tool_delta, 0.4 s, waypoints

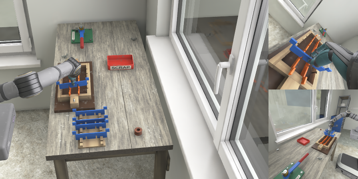R -299 1061 1470, -1 100 8, -12 -8 99, 0, tips 12 31 104, 20 43 106, 6 45 105. Base. Camera 1151, 1 60 80, 100 -1 0

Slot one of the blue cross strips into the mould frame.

R496503508504502510499t503513496i498492497m499494497 B500500500
